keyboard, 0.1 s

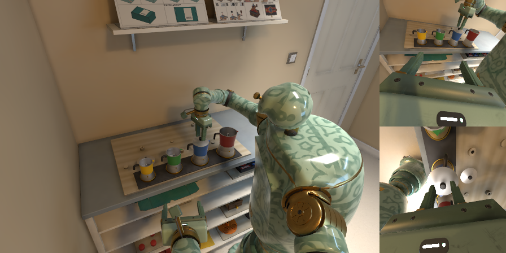R 54 601 867, 1 100 0, -53 1 85, 36. L -20 547 415, -8 31 95, 100 -1 9, 90. Base. Camera 1637, 0 53 85, 100 0 0

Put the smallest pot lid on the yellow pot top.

-
